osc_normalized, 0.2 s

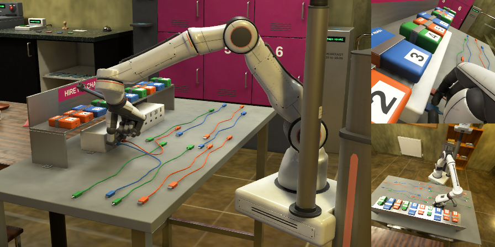R 596 329 846, 18 9 -98, 38 -93 -1, 1, tips 22 51 155, 25 84 157, 9 64 88, -14 60 80, -31 59 72. Base. Camera -793 1290 1401, 71 -65 -28, -68 -73 0

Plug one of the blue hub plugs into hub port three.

[0.000, 0.000, 0.000, 0.000, 0.000, 0.000, 0.99, -0.005, -0.034, 0.022, -0.007, 0.033, 0.023, 0.000, 0.000, 0.000, 0.000, 0.000, 0.000, 0.000, 0.000, 0.000, 0.000, 0.000, 0.000]
